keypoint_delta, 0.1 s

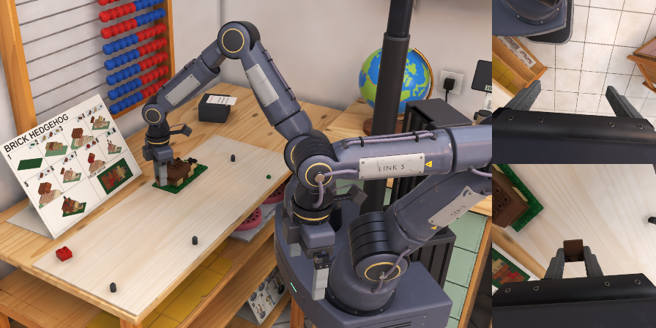R -240 898 1464, 0 100 0, 48 0 -88, 30. L 119 683 804, 0 100 0, 26 0 -97, 110. Base. Camera 1021, 1 50 87, 100 -1 0

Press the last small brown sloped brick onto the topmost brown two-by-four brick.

R502500560511500471489500528 L500500500500500500500500500 B500500500
